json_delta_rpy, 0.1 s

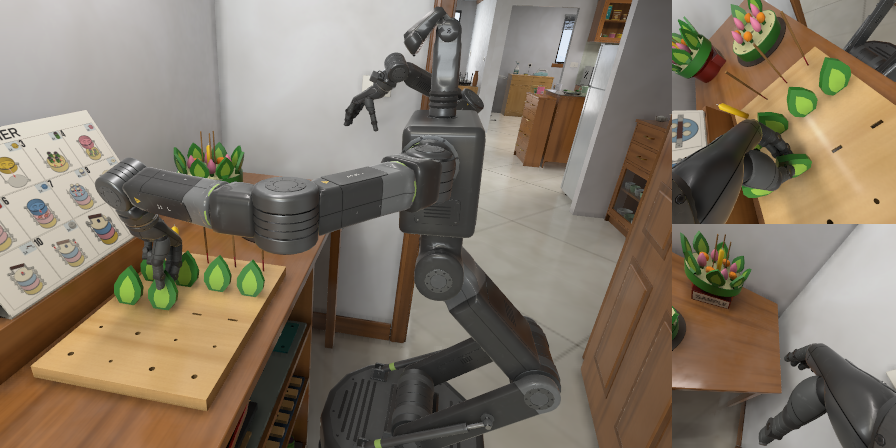R 283 -412 273, 0 0 -100, 93 -37 0, 96, tips 15 -12 123, 21 106 124, 4 106 125, -13 107 122, -28 104 102. L 511 407 78, -2 28 -96, -6 96 28, 4, tips 15 -38 125, 24 -57 125, 7 -57 126, -10 -40 65, -21 -39 58. Base. Camera 25 1026 536, 20 -89 -40, -97 -24 5

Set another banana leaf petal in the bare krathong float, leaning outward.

{"left": {"position": {"x": 0.1, "y": 0.0, "z": 2.4}, "grip": 0.00, "thumb": {"thumb_x": 0.2, "thumb_y": 0.9, "thumb_z": -0.6}, "ring": {"ring_x": 0.0, "ring_y": 0.0, "ring_z": -1.2}}}
